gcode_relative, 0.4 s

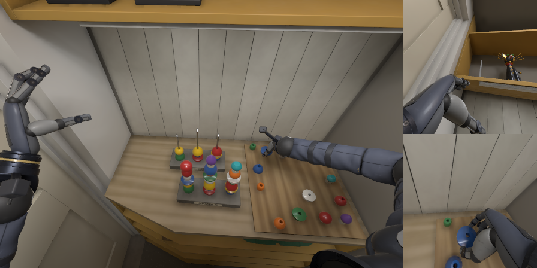R 558 -450 108, 23 18 -96, 61 -79 0, 30, tips 15 15 124, 15 77 125, 7 43 65, -10 41 58, -22 41 53. L 517 182 554, 72 -69 -3, -41 -39 -82, 96, tips 15 12 123, 21 -106 124, 4 -106 125, -13 -107 122, -28 -104 102. Camera 127 -20 786, 66 -17 -73, -25 -97 0

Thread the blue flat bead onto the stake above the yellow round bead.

T1 G91 G1 X51.7 Y69.8 Z40.9 A-0.1 B0.1 C-2.6 S15.0
T1 M100 (middle) 0.0 1.0 -0.5
T1 M100 (ring) 0.1 1.0 -1.3
